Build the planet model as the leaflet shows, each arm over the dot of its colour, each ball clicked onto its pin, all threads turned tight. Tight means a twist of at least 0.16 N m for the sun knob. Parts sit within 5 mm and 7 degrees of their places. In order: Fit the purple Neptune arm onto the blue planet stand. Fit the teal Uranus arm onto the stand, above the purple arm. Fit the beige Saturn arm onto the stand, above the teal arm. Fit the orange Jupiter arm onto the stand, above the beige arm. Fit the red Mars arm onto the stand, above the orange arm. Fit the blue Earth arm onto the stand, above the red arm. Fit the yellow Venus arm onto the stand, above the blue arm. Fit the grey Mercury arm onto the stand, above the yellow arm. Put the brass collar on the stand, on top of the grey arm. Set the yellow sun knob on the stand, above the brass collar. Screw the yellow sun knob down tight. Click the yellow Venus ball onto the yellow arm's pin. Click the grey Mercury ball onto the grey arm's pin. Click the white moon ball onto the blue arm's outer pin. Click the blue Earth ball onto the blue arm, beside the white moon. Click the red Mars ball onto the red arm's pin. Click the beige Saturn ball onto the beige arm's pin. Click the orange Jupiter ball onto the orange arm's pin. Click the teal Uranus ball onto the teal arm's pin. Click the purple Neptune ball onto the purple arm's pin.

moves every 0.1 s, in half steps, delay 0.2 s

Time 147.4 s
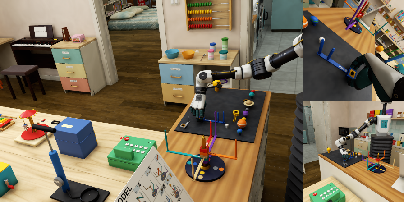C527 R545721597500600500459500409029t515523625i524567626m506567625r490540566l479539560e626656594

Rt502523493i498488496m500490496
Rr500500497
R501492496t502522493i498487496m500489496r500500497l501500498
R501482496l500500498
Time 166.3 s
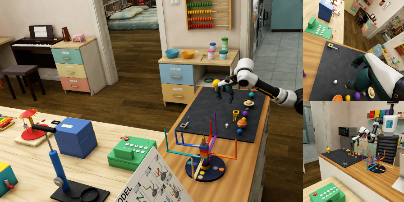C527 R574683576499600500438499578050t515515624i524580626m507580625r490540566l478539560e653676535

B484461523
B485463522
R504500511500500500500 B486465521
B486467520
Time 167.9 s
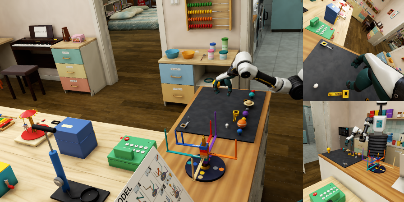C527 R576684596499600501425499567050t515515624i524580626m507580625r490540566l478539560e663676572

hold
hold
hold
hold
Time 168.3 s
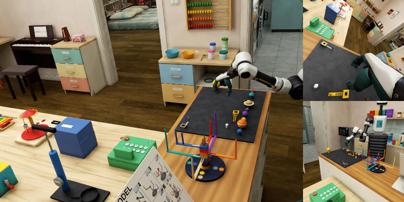C527 R576684596499600501425499567050t515515624i524580626m507580625r490540566l478539560e663676573

R512498502500494500500
R525500509500488500500
R548510517500478500500
R565524522500468500500
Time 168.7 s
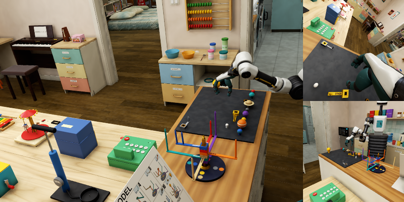C527 R578684596499600501423499564050t515515624i524580626m507580625r490540566l478539560e665677575

R571544523500464500500
R563562522498466500500
R550578515498474500500
R535586510498482500500
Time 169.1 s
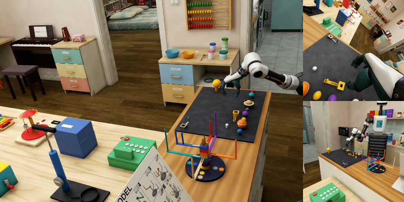C527 R589691601499600501412499547050t515515624i524580626m507580625r490540566l478539560e679680588

R520580504500490500500
R510564500500494500500
R504544499
R502526498
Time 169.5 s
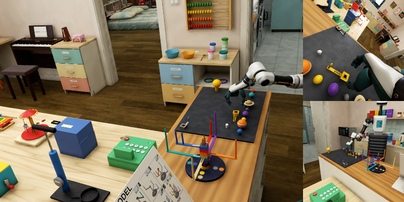C527 R595708603500600500407500536050t515515624i524580626m507580625r490540566l478539560e695680597

R500512498
hold
hold
hold
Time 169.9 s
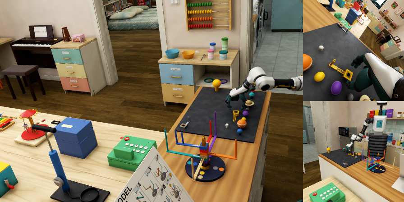C527 R596713603500600500407500536050t515515624i524580626m507580625r490540566l478539560e697681595

hold
hold
R498494500
hold
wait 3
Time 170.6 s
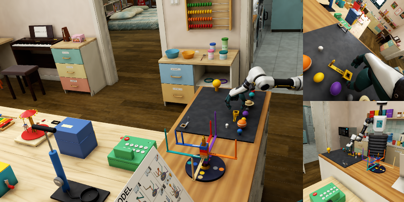C527 R595713603500600500407500536050t515515624i524580626m507580625r490540566l478539560e697681595

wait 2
R500508498t500505500i500495500m500495500
R502520498
R502532498i500494500m500495500
R500532498t500504500i500494500m500495500
R500526498t500504500i500494500m500495500
R500516498t500504500i500493500m500495500
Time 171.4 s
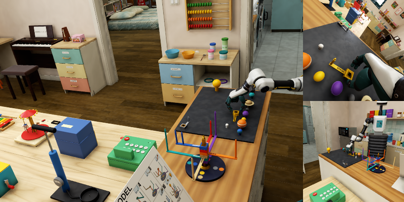C527 R596717603500600500407500536041t515519624i524575626m507575625r490540566l478539560e698682594

R500508498t500504500i500493500m500495500
Rt500504500i500498500m500495500
Rt500499500m500494500
Rt501504499i499494499m500498499
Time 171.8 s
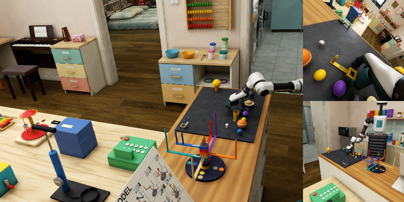C527 R595721603500600500407500536030t515523624i524567626m507568626r490540566l478539560e698683593

Rt501513497i499490497m499495497r500500498l501500498
Rt502523494i499487496m499492496r500500497
Rt502524493i499487496m499491496l501500497
R500492498t502524493m500491497r500500497
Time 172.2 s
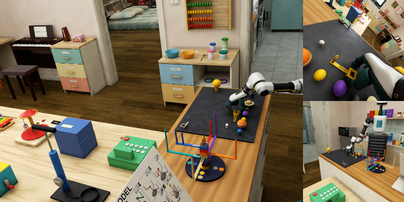C527 R595721603500600500407500536028t515523624i524566626m506566625r490540566l479539559e698683593

R500480498r500500497l500500498
R500456498r500500497l500500498
R498428498r500500497l500500498
R491404496500502500500
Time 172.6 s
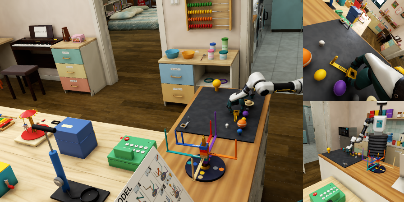C527 R596720603500600500407500536026t514524624i525565626m507566625r490540562l479539556e698682593

R481386492500506498500t503523493r500501497l500501498
R470380486500512498500
R457380480500518498500
R442388475500522500500i497487496m499490496r499501499l500501498
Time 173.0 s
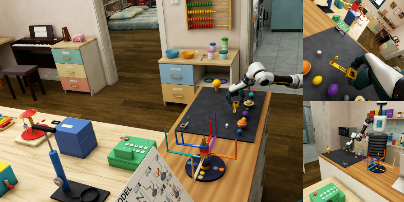C527 R593700602500600500408500538026t514524624i525565626m507566625r490541558l479540553e689679596

R428396471500528500500
R421410467500532498500
R417424464500534498500t504523493r500501499l500501499
R421440465502530500500
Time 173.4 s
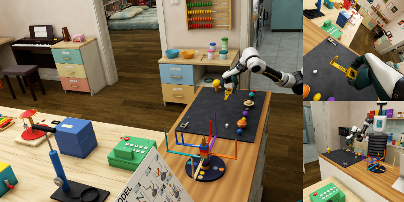C527 R583681599500600500414500551026t514525624i524566626m506566625r490541557l478541551e670677585

R434456470502526500500
R451472479502520500500
R468482486502514500500
R483490491502508502500
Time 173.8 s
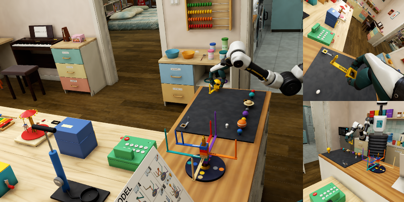C527 R567669593501600500427501568026t515524624i523566626m506566625r490542556l478542551e649666568

hold
hold
hold
hold
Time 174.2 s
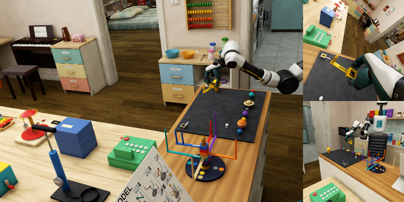C527 R562667591500600500432500573026t515524624i523566626m506566625r490542556l478542551e645662564

hold
hold
R504498499
Rt502523493m500491497r500501500
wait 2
B500499503
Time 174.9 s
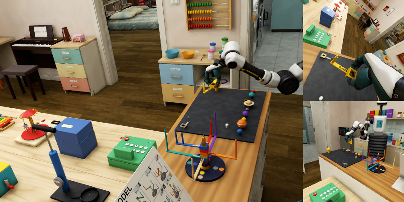C527 R562667591500600500432500573026t515524624i523566626m506566625r490543556l478542551e645663564

B499496511
B498492523
B497487536
B497483547
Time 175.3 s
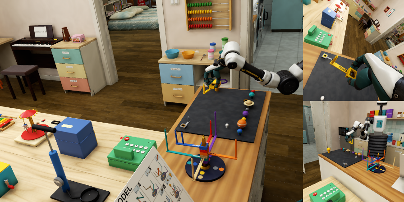C527 R561667588500600501430500571026t514525624i523566626m507566625r490543556l478542551e645663564

R502496500 B497480556
B496477565
B496474572
B496473575
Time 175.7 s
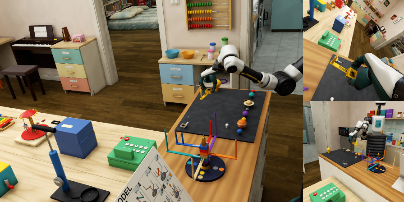C527 R551667570500600500419500558026t514525624i523566626m507566625r490543556l478542551e637662561

B496472578
B496472577
B496473574
B496475570
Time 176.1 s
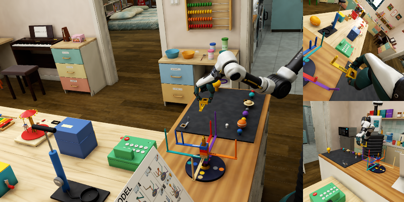C527 R543667544500600501407500538026t514525624i523566626m507566625r490543556l478542551e630662554

B496477564
B496480555
B497484545
B498488534
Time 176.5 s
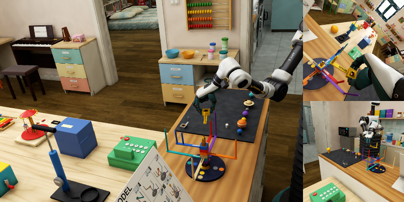C527 R541667523500600501402500521026t514525624i523566626m507566625r490543556l478542551e625662549

B499493522
B499497510
hold
hold
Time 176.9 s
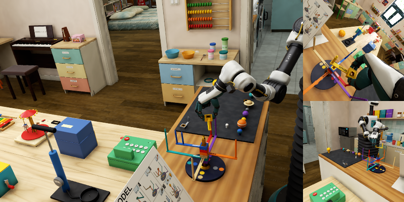C527 R542667512500600501401500512026t514525624i523566626m507566625r490543556l478542551e623662545

hold
hold
hold
hold
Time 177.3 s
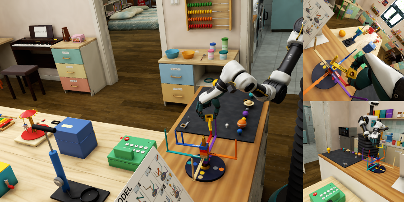C527 R542667512500600500401500512026t514525624i523566626m507566625r490543556l478542551e623662545

hold
hold
R499492494500504500500
R493486484500512500500
R483482470500522500500
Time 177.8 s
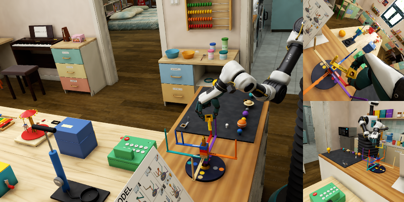C527 R542667512500600500401500513026t514525624i523566626m507566625r490543556l478542551e623662545

R477482457500530500500
R476496453500532502500
R480514456500530502500
R485532471500522502500
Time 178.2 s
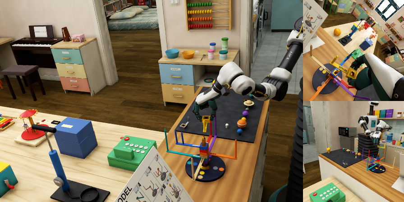C527 R538665506500600500404500529026t514525624i523566626m507566625r490543556l478542551e621656538

R491538482498514502500
R499532494
R502520498500504500500
R504508501
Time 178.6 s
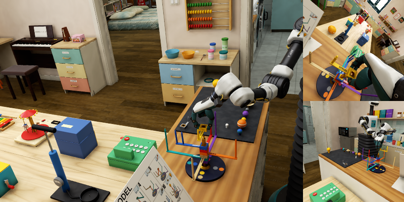C527 R534672500500600500409500542026t514525624i523566626m507566625r490543556l478542551e620649533

R504500501500500500500
hold
R502496500
hold
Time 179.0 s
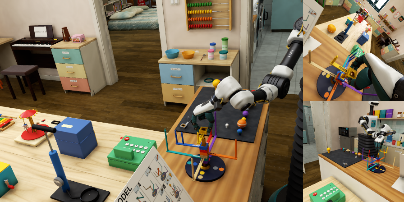C527 R534674500500600500409500542026t514525624i523566626m507566625r490543556l478542551e620650533

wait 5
R502504498500502502500
R502512498497504504500
R502522498
R502526498
